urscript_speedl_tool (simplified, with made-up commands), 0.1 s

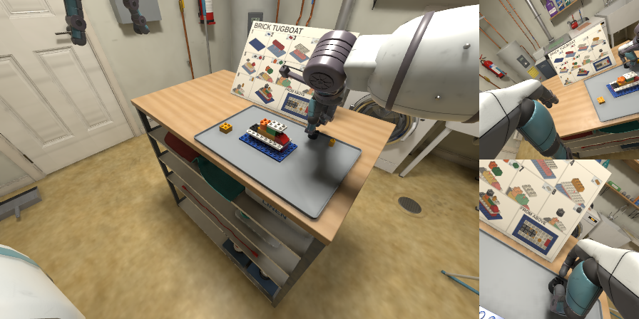R 243 328 489, 0 100 1, 70 0 72, 9, tips 24 37 134, 26 79 135, 9 54 93. L -267 62 466, 0 100 0, -48 0 -88, 119, tips 21 14 152, 30 -130 154, 6 -130 154. Camera 362, 0 69 73, 100 0 0

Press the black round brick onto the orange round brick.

right: speedl(in_tool([-0.014, 0.000, 0.028, 0.00, 0.00, 0.00]), a=5)
right: rq_move(237)
right: set_thumb([0.000, 0.000, 0.000])
right: set_index([0.000, 0.000, 0.000])
right: set_middle([0.000, 0.000, 0.000])
left: speedl(in_tool([0.000, 0.000, 0.000, 0.00, 0.00, 0.00]), a=5)
left: rq_move(0)
left: set_thumb([0.000, 0.000, 0.000])
left: set_index([0.000, 0.000, 0.000])
left: set_middle([0.000, 0.000, 0.000])
